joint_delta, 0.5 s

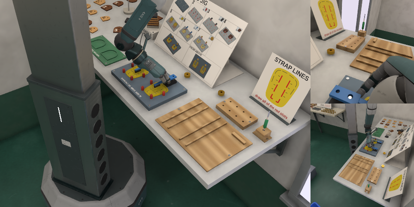R joints 85 97 115 -79 45, 124 -342 871, 45 -27 -85, -50 -87 1, 8, tips 15 31 124, 15 62 125, 7 45 63. Torso joints 954. Base. Camera -982 -786 1823, 68 30 -67, 42 -91 2

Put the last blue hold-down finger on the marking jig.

R501512485503500492t502515495i502484495m500500500 B500500500
